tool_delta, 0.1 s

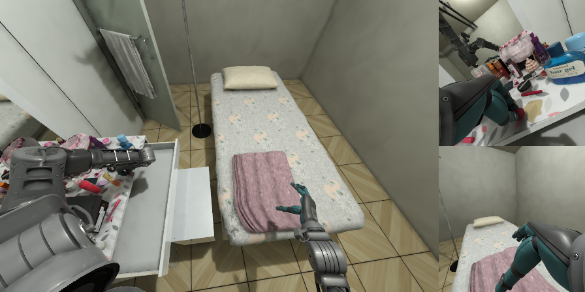R 275 605 188, -35 73 58, 63 -28 73, 96, tips 15 -12 123, 21 106 124, 4 106 125, -13 107 122. L -535 764 387, -37 93 -4, 91 38 15, 1, tips 13 -33 125, 21 -48 125, 4 -49 125, -12 -47 122. Base. Camera 1562, 0 81 59, 100 0 0

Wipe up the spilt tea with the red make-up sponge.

L506508504500500500499t504479493i499511496m500506497r500500500 B500500500
